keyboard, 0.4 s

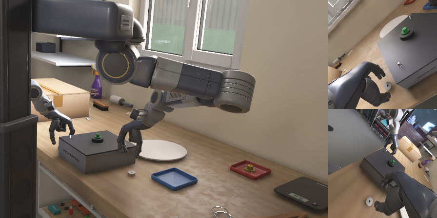R -78 438 1166, 0 100 1, -78 -1 62, 44, tips 15 17 124, 24 76 125, 6 76 125, -10 40 66, -21 39 59. L -365 482 1344, 0 100 0, -75 0 -66, 44, tips 15 -17 124, 24 -77 125, 7 -76 126, -10 -40 66, -21 -39 60. Base. Camera 523, 2 23 97, 100 -9 0

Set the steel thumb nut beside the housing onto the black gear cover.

R> d10 f39 s9 q8
